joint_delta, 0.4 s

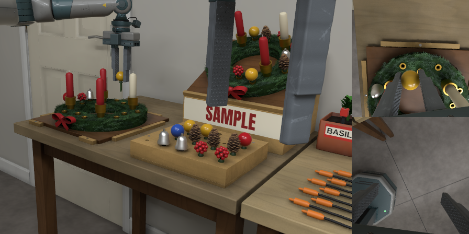R joints -19 125 25 120 -60 76 -140, 456 -392 269, 0 0 -100, 0 -100 0, 128. L joints 88 72 -82 84 -91 96 -126, 571 598 136, -1 -1 -100, 67 -74 0, 33. Torso joints 618. Base. Camera 244 -697 358, 38 89 -26, 92 -38 4

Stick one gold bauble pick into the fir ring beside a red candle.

R499500500500500500500500 L477519495499495473473467 B500500500
